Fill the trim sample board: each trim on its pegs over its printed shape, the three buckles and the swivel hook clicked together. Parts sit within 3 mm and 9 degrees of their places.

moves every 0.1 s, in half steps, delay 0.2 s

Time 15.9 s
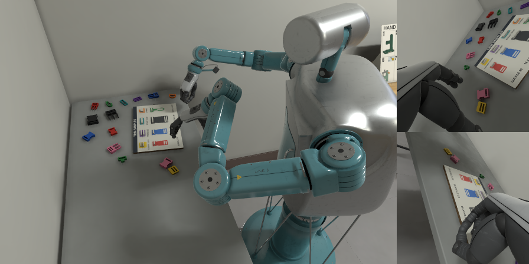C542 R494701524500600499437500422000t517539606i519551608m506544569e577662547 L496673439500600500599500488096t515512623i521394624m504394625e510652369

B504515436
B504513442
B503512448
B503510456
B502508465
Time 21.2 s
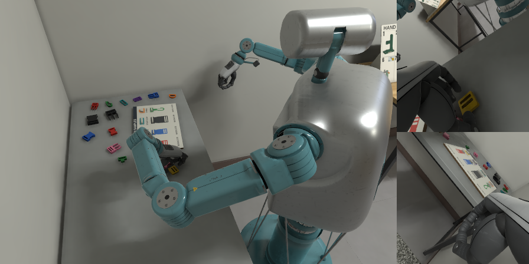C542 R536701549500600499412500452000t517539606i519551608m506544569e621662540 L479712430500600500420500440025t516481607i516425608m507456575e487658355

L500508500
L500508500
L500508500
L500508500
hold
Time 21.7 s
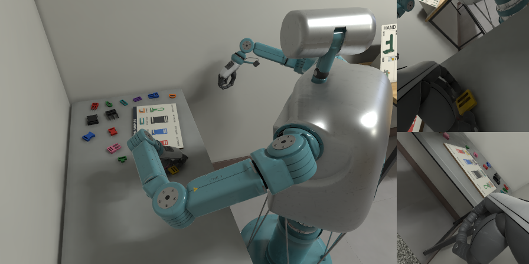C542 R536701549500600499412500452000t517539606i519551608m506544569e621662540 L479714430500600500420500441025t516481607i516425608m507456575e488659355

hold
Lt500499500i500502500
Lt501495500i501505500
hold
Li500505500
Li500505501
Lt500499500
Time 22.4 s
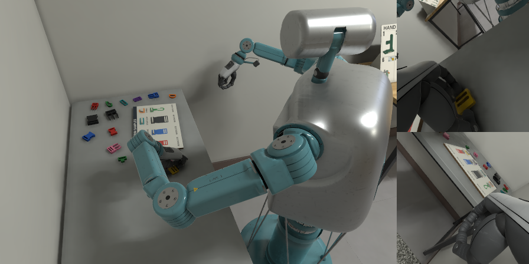C542 R536701549500600499412500452000t517539606i519551608m506544569e621662540 L479715430500600500420500440020t517478607i517429607m507456575e488659356

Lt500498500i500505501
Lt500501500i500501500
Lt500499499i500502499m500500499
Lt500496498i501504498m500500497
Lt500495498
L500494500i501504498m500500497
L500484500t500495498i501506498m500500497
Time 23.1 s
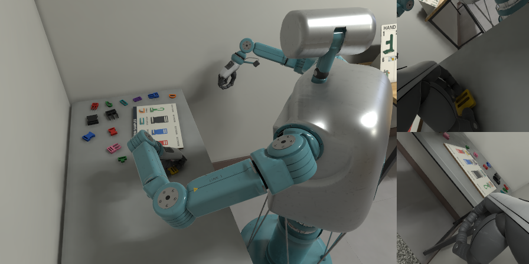C542 R536701549500600499412500452000t517539606i519551608m506544569e621662540 L479715430500600500420500440015t517475606i517434607m507456573e488659356

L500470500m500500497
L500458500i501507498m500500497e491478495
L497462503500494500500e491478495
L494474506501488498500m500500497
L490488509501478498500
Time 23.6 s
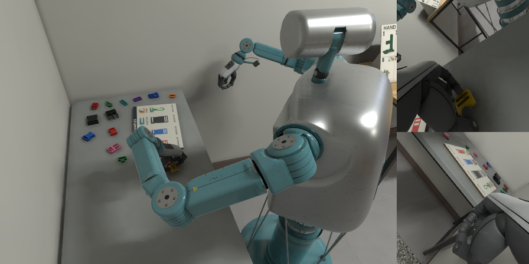C542 R536701549500600499412500452000t517539606i519551608m506544569e621661540 L479708430499600500420500440014t517474606i518433608m507456568e486655354

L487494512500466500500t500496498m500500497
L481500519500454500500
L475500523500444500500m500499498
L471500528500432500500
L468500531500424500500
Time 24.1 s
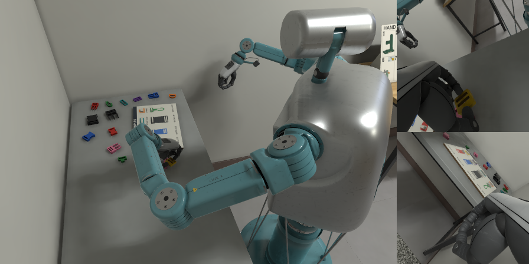C542 R536701549500600499412500452000t517539606i519551608m506544569e621662540 L475706434500600500441500419014t517474607i518433608m507456564e487655351

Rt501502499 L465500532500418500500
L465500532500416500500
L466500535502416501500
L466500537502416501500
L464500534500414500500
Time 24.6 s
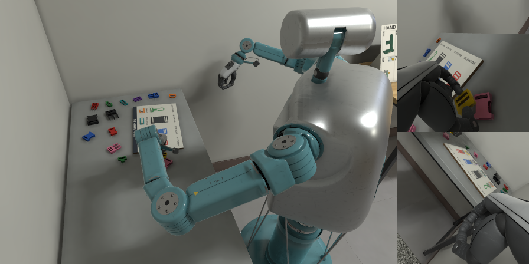C542 R536701549500600499412500452000t518539606i519551608m506544569e621662540 L466706442500600499510499400015t517474607i518433608m507455563e487656350

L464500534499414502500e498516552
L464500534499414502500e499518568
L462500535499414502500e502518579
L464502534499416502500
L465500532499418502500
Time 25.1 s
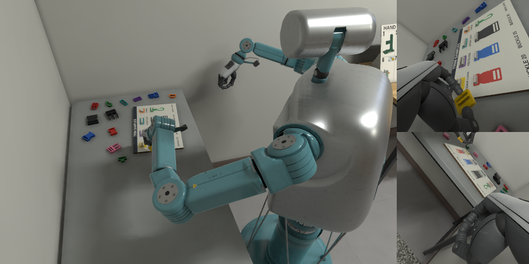C542 R536701549500600500412500452000t518539606i519551608m506544569e621662540 L457706451501600500577499436015t517474607i518433608m507455563e487660365

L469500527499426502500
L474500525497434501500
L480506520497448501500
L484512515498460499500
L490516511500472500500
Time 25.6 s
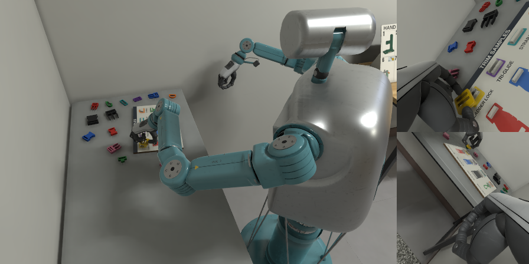C542 R536701549500600500412500452000t518539606i519551608m506544569e621662540 L449706459500600500600500497015t517474607i518433608m507455563e491662388

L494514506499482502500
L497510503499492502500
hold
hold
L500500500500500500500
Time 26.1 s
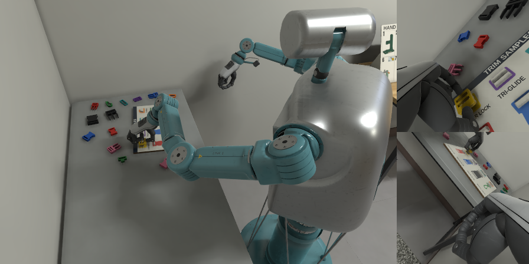C542 R536701549500600499412500452000t518539606i519551608m506544569e621662540 L447709461500600500599500516015t517474607i518433608m507455563e494662395

L501502498
L501506498
L501508498
L500510500
L500510500
L500508500
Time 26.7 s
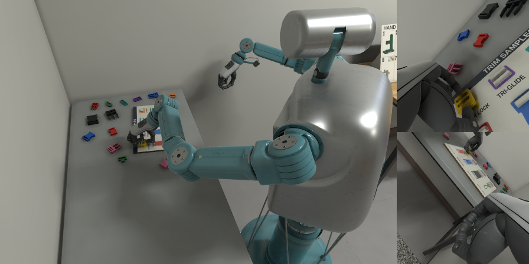C542 R536701549500600499412500452000t518539606i519551608m506544569e621662540 L447711461500600500599500516015t517474607i518433608m507455563e494662395

hold
L500502500
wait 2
Lt500497499
L500498500t500499500i500503499
Lt500501500i500499500
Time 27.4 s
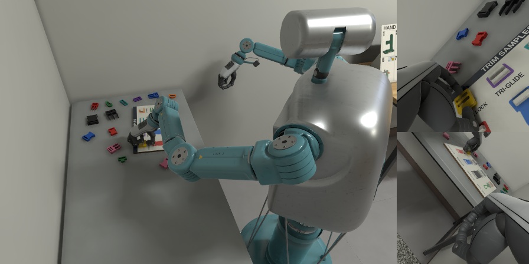C542 R536701549500600499412500452000t518539606i519551608m506544569e621662540 L446712461500600500599500516015t517474607i518433608m507455563e494663395

hold
Lt500502499i500498500
L500498500t500503500i500498500
L500486500t499505500i499495500m500500501e492488497
L500472500t499503500i499495500m500501505
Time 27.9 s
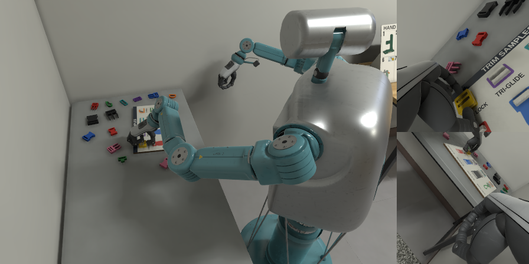C542 R536701549500600499412500452000t518539606i519551608m506544569e621662540 L446711461500600500599500516018t518476606i517432608m507455563e494663395

Ri500499499 L500464500m500500506
L500466500m500500506
L500478500i500500499m500500505
Lm500501504
Lm500501503
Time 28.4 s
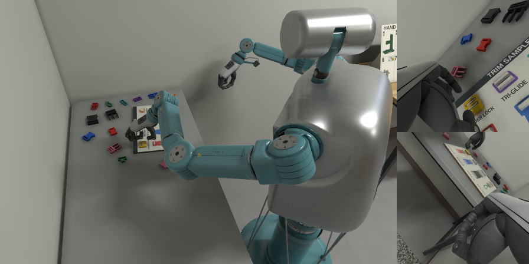C542 R536701549500600499412500452000t518539606i519551608m506544569e621662540 L447704461500600500599500516024t517480606i516426608m507455570e492659394

hold
B500500501
B503500508
B508500520
B514500535
B518499548
